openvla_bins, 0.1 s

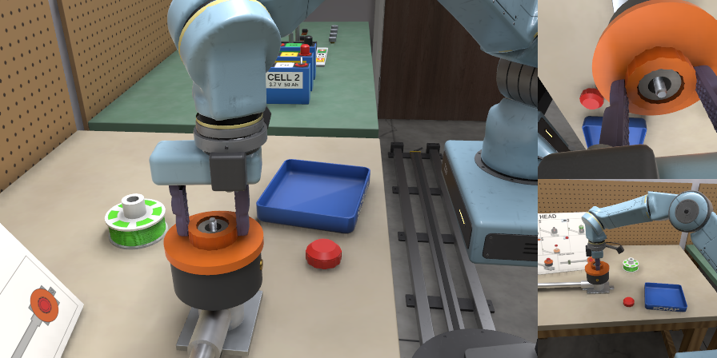R -33 45 543, 3 89 45, -100 1 5, 50. Camera 426, -3 -89 -46

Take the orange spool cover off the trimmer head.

128 121 126 128 128 128 144
